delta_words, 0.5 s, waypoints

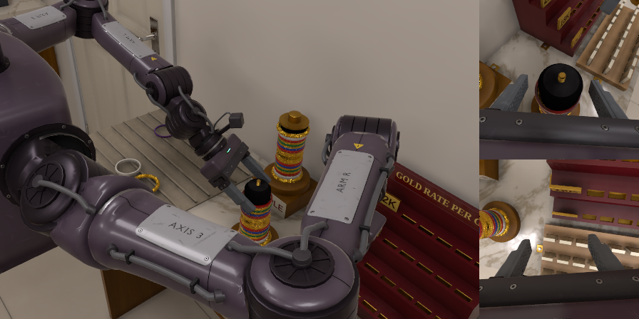R 204 629 586, 2 96 28, 78 16 -60, 78. L 65 645 732, 71 64 -28, -37 0 -93, 84. Base. Camera 797, 3 61 79, 100 -5 0

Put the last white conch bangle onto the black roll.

R right 0 L left 94 down 10 away 61 ccw 1 B500500500
